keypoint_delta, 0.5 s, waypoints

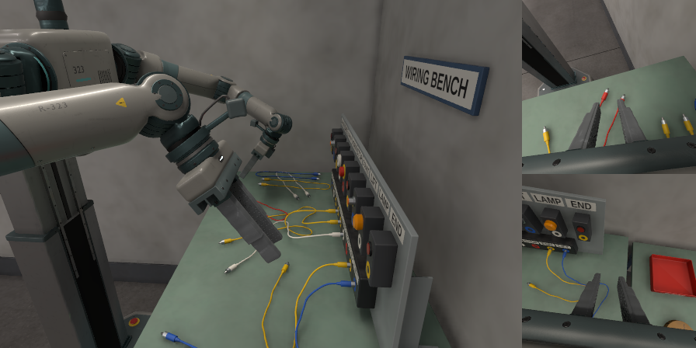R 6 286 408, 57 82 -6, -11 0 -99, 34. L -84 492 1198, -57 81 15, 25 0 97, 34. Base. Camera 607, -1 38 92, 100 3 0

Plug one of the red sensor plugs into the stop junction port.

R500500500 L459535505555501548509501572 B500500500
